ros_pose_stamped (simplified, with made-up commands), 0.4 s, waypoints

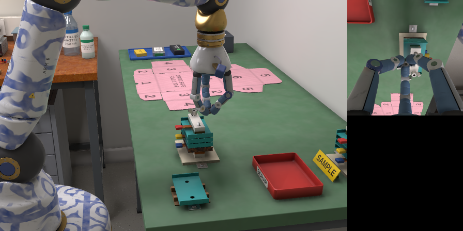R 473 113 976, -1 0 -100, -87 49 0, 9, tips 0 -10 145, 10 5 146, -13 8 146. Base. Camera 253 -830 1362, 13 91 -38, 99 -15 -2
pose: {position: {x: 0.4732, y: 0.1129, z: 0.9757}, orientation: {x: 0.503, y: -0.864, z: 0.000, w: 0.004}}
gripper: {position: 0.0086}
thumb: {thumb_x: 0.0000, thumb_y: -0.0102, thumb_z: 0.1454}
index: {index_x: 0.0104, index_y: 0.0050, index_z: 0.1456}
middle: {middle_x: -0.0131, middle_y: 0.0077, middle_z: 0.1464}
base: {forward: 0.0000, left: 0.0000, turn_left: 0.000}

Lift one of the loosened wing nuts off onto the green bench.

pose: {position: {x: 0.5438, y: 0.1236, z: 0.9192}, orientation: {x: 0.503, y: -0.864, z: 0.000, w: 0.003}}
gripper: {position: 0.0000}
thumb: {thumb_x: 0.0000, thumb_y: -0.0039, thumb_z: 0.1420}
index: {index_x: 0.0007, index_y: 0.0006, index_z: 0.1404}
middle: {middle_x: -0.0023, middle_y: 0.0014, middle_z: 0.1408}
base: {forward: 0.0001, left: 0.0000, turn_left: 0.000}
